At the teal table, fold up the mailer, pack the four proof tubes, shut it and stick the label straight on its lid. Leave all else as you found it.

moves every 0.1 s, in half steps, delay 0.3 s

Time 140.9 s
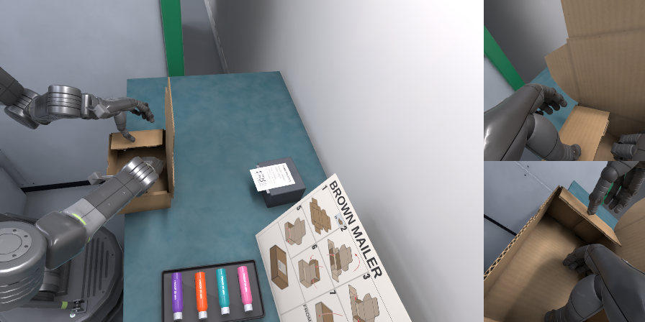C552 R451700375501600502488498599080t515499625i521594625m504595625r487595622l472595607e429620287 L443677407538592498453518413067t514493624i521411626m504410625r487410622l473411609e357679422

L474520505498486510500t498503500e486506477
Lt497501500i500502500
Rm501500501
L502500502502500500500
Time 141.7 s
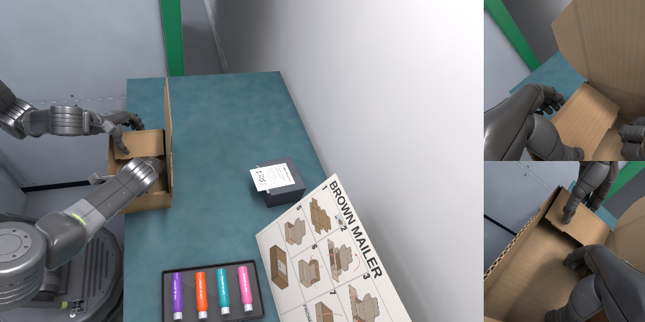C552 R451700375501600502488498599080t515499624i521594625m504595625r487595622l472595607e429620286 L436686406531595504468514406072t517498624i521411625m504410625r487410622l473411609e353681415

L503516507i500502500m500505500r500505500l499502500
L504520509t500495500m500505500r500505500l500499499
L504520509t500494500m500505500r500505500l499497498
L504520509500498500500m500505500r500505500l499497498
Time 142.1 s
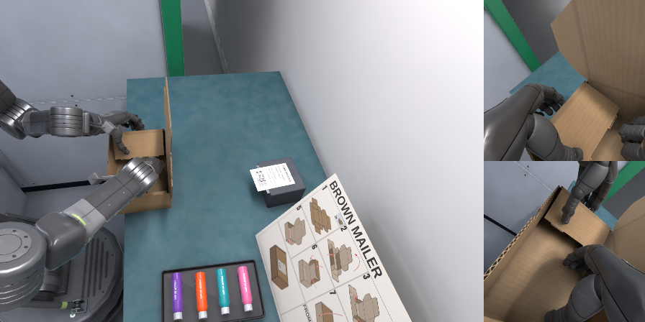C552 R451700375501600502488498599080t515499624i521594625m504595625r487595622l472595607e429620286 L436687406531595504468514406069t515497624i521413625m504413625r487413622l473415610e352681415

Rm501499501 L504518509t500494500m500505500r500505500l499492498
L504518509498498500500t500494500m500505500r500505500
L504518509498496500500t500499500m500505500r500505500
L506516509498496502500m500505500r500505500
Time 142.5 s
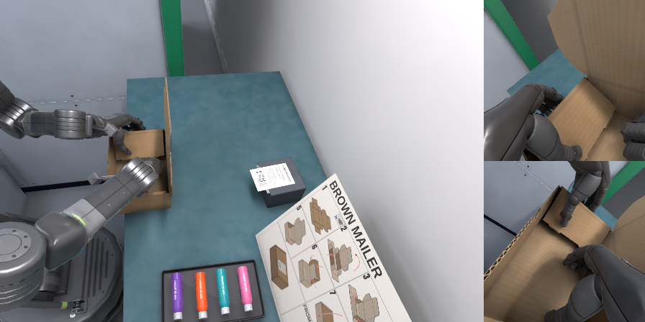C552 R451700375501600502488498599080t515499624i521594625m504595625r487595622l472595607e429620286 L437691408530595504469514406062t515494624i521414625m504419625r487419622l473418611e351682416

L507514508498496502500t500501500m500505500r500505500
L506514509496496501500m500505500r500505500
L504512509494494501500m500505500r500505500
L504508509494494501500m500505500r500505500
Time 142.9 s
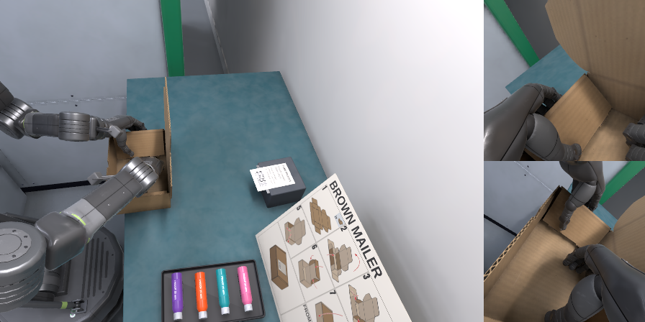C552 R451700375501600502488498599080t515499624i521594625m504595625r487595622l472595607e429620286 L437694409530595503471513405058t515492624i521414625m504426625r487425622l472410609e350682416

L505504507496496501500m500505500r500505500
L504502509498498502500m500505500r500505500
Rm501499500 L504500509m500505500r500505500
L502500509m500505500r500505500
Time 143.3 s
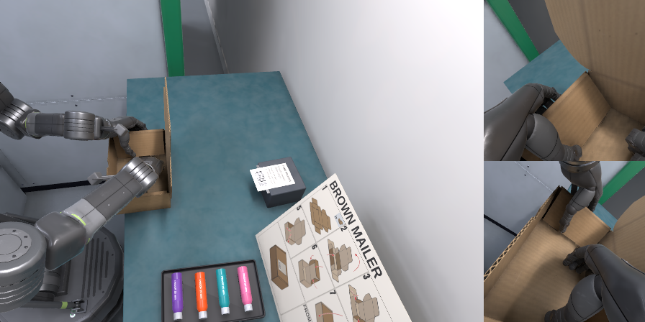C552 R451700375501600502488498599080t515499624i521594625m504595625r487595622l472595607e429620286 L438696410529596500474508404056t515494624i521414625m504432625r488431622l472410609e350682415

L503500507m500505500r500505500
Rt495504500 L503500507m500505500r500505500
L503500507m500505500r500505500
L503500507498500500500m500505500r500505500
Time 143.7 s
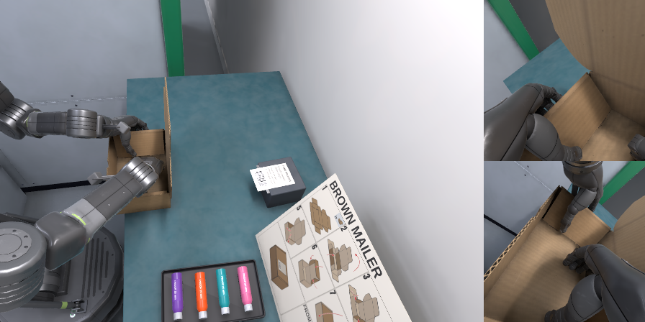C552 R451700375501600502488499599080t515499624i521594625m504595625r487595622l472595607e429620287 L438697411528596500475507403055t515496624i521414625m504438625r488438622l472410609e350682415

Rt495505500m501498501 L503498507496500499500m500505500r500505500
L503498507494500499500m500505500r500505500
L501500506490500498500t501486500i500506500m500501499r500490500
L501500506486500497500t501472498i499514500m500503497
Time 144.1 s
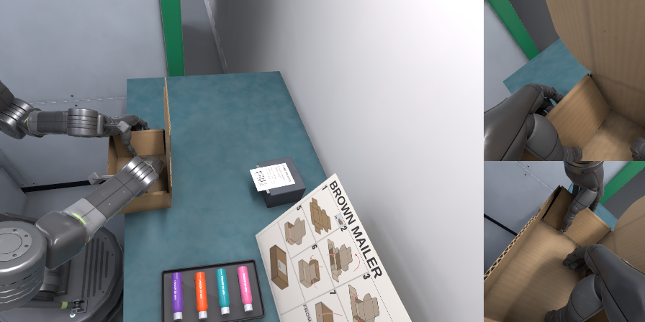C552 R451700375501600501488499599080t515499624i521594625m504595625r487595622l472595607e429620287 L439697412529596499475507403052t515496624i521414625m504444625r488444622l472410609e350682416

L501500504486500497500t502461493i499519498m501506495l500501500
L501500504486500497500t502467492i499515498e494502507
Rm501498501 L501498506486500497500t502467490i500515497m501516495r500501500l500502500
Rt495504500m501497501 Lt502470491i500511498m501520494r500508500l500502501
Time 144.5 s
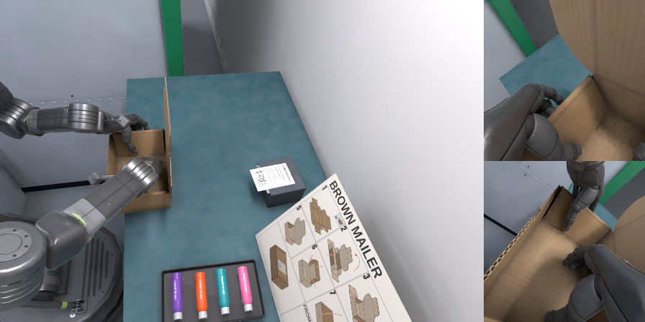C552 R451700375501600502488499599080t515499624i521594625m504595625r487595622l472595607e429620287 L439697413530595493475501403038t516487624i521420625m504448624r488439622l472410609e349682416

Lt501470491i500508498m501520493r500510500l500503501
Lt502469490i500507498m502520490r500511500l501502500
Lt503470489i500507498r500508500l501500500
Lt505472490i500507498m503518489r500506499l500499500
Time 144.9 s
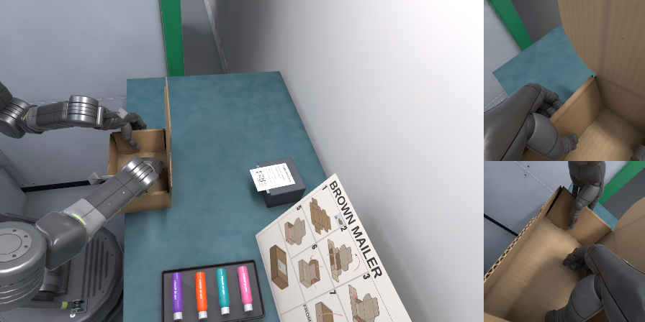C552 R451700375501600502488499599080t515500624i521594625m504595625r487595622l472595607e429620287 L439696413532594485475494403018t516476623i520440622m504447627r488438622l472412609e348682417

hold
R497518495t497504501 Lt502476491i500506498m503518489r500503500l500499500
L502500500496500499500
L502502500494500499500
